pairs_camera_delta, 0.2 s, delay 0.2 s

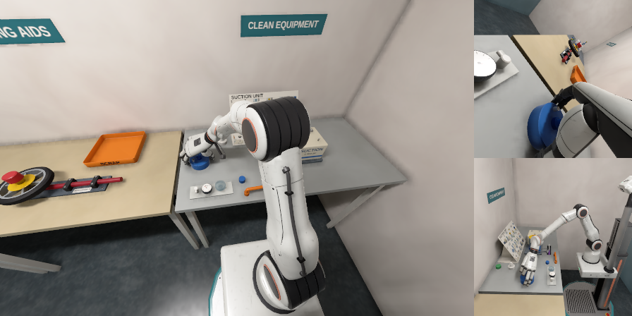R -209 8 883, -7 39 92, -98 13 -13, 118, tips 21 -3 177, 33 136 178, 9 136 178, -14 57 94, -30 55 85. Base. Camera 691, 0 -68 -74

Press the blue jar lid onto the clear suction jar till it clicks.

position x=+0 y=+1 z=+1 rotation rx=+0.1 ry=+0.0 rz=+0.1 grip=-12 thumb thumb_x=+0 thumb_y=+5 thumb_z=+0 index index_x=+0 index_y=-6 index_z=+0 middle middle_x=+0 middle_y=-8 middle_z=+0 ring ring_x=+0 ring_y=+0 ring_z=+0 little little_x=+0 little_y=+0 little_z=+0 | base forward=+0 left=+0 turn_left=+0.0
